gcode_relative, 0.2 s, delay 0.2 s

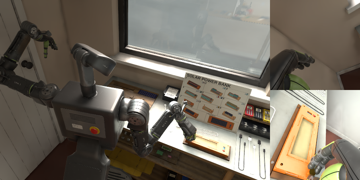R 229 -496 50, 0 -3 -100, -41 -91 2, 7, tips 15 36 124, 24 60 126, 6 58 125, -10 43 56, -22 42 51. L 401 447 394, 0 0 -100, -100 0 0, 96, tips 15 12 123, 21 -106 124, 4 -106 125, -13 -107 122, -28 -104 102. Base. Camera -596 -346 1006, 77 17 -62, 24 -97 3

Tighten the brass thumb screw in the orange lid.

T1 G91 G1 X0.9 Y0.4 Z-0.1 A0.0 B0.0 C-1.6 S0.0
T2 G91 G1 X1.0 Y0.0 Z-0.3
